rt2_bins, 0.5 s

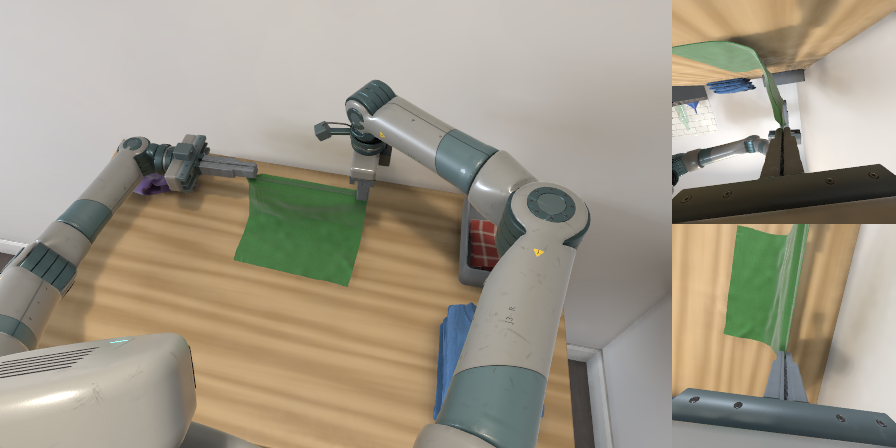R 722 -52 137, 10 1 -100, 99 8 10, 2. L 703 192 153, 7 -100 6, 100 7 0, 2. Base. Camera 55 -149 961, 57 13 -81, 26 -97 2

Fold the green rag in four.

0 120 128 123 131 122 127 254 126 126 122 134 125 127 249 128 128 128
